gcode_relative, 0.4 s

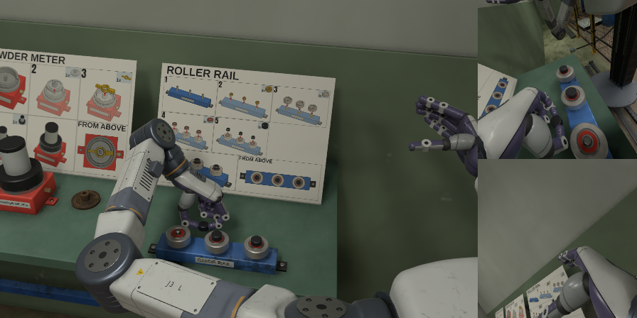R 499 -32 1180, 38 92 4, 87 -38 31, 96, tips 15 -12 123, 21 106 124, 4 106 125, -13 107 122, -28 104 102. L 502 375 916, -26 1 -97, 4 100 0, 8, tips 18 -30 107, 18 -62 109, 7 -44 67, -10 -40 59, -21 -39 54. Base. Camera -279 346 1640, 82 -4 -57, -4 -100 2

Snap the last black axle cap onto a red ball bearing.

T2 G91 G1 X-11.0 Y15.7 Z56.0 A0.1 B-0.2 C14.8 S0.0
T2 M100 (middle) 0.0 -1.1 -3.4
T2 M100 (ring) 0.1 -0.7 -1.2
T2 M100 (little) -0.7 -1.1 -1.9
